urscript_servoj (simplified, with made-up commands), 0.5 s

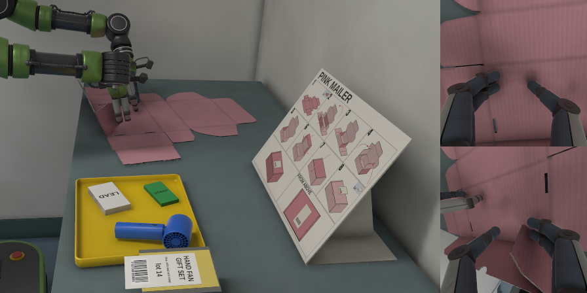R joints -3 -1 85 66 -79 77, 483 -46 60, 18 42 -89, 5 -91 -42, 46, tips 0 -31 146, 12 31 147, -12 32 147. L joints -6 8 76 39 -75 78, 548 109 21, 23 2 -97, -10 -99 -4, 45, tips 0 32 145, 12 -30 146, -12 -30 146. Torso joints 738. Base. Camera 294 -1364 584, 32 85 -43, 94 -32 9
right: servoj([-0.0472, -0.0237, 1.4861, 1.1593, -1.3747, 1.3366])
right: rq_move(163)
right: set_thumb([0.000, -0.031, 0.146])
right: set_index([0.012, 0.031, 0.147])
right: set_middle([-0.012, 0.032, 0.147])
left: servoj([-0.1065, 0.1376, 1.3335, 0.6840, -1.3153, 1.3680])
left: rq_move(164)
left: set_thumb([0.000, 0.032, 0.145])
left: set_index([0.012, -0.030, 0.146])
left: set_middle([-0.012, -0.030, 0.146])
set_torso([0.738])
set_base([0.000, 0.000, 0.0000])

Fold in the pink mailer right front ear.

right: servoj([-0.0565, -0.0080, 1.4603, 1.1752, -1.4056, 1.3176])
right: rq_move(165)
right: set_thumb([0.000, -0.032, 0.146])
right: set_middle([-0.012, 0.029, 0.146])
left: servoj([-0.1155, 0.1357, 1.3124, 0.6611, -1.3075, 1.3652])
left: rq_move(160)
left: set_thumb([0.000, 0.034, 0.147])
left: set_index([0.012, -0.031, 0.146])
left: set_middle([-0.012, -0.030, 0.147])
set_base([0.000, 0.000, 0.0004])
